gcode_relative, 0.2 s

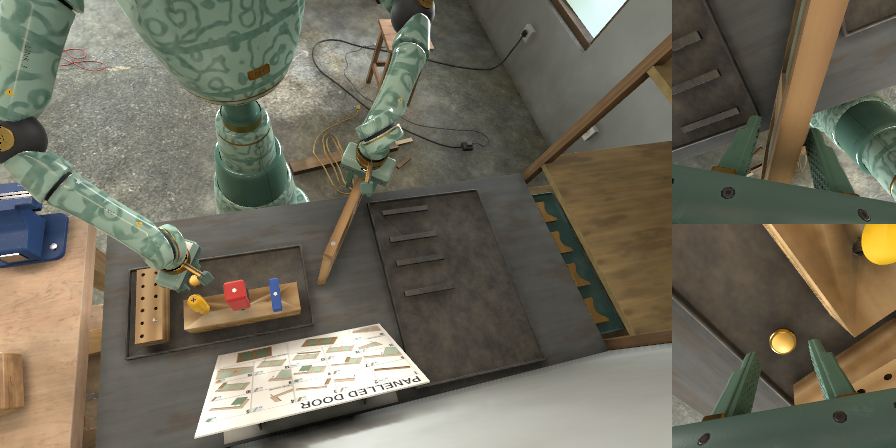R 374 -383 69, 0 0 -100, 59 -81 -1, 50. L 476 60 227, -1 -1 -100, -87 -49 2, 46. Base. Camera 743 -330 961, -27 34 -90, 62 78 11

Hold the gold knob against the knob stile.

T1 G91 G1 X0.1 Y1.7 Z-17.5 A-0.1 B-0.2 C0.0 S49.8
